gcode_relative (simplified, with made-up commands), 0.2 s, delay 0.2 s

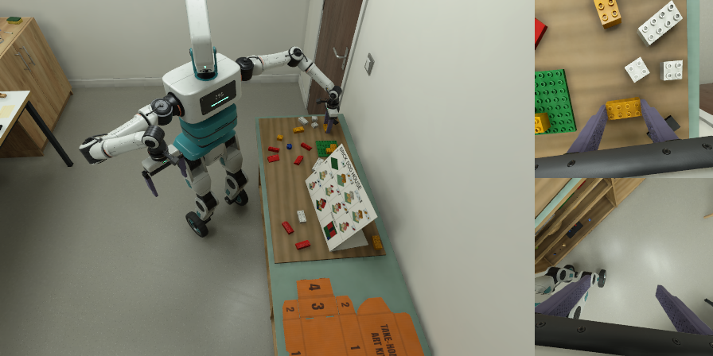R 304 -402 333, 0 0 -100, 0 -100 0, 128. L 369 632 28, 0 0 -100, -77 64 0, 63. Base. Camera 1095 -690 1336, -42 46 -78, 71 70 3

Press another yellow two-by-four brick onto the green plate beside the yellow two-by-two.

T2 G91 G1 X-0.2 Y-0.2 Z14.7 A0.0 B0.0 C0.0 S52.4
